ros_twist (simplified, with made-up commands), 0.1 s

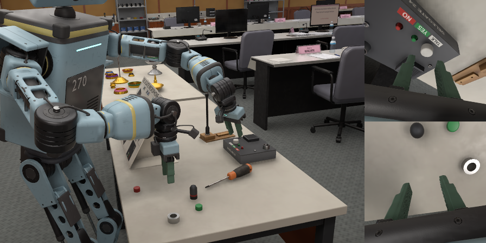R 460 -208 95, 0 1 -100, 54 -84 -1, 47. L 610 206 87, 19 32 -93, -88 47 -1, 34. Base. Camera 785 -1142 608, -27 91 -33, 96 27 -4

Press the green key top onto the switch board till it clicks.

right_twist: {linear: {x: 0.249, y: -0.058, z: -0.090}, angular: {x: 0.01, y: 0.01, z: -0.17}}
right_gripper: {position: 0.047}
left_twist: {linear: {x: 0.003, y: -0.004, z: 0.009}, angular: {x: 0.00, y: 0.00, z: 0.00}}
left_gripper: {position: 0.034}
cmd_vel: {linear: {x: 0.000, y: 0.000}, angular: {z: 0.00}}
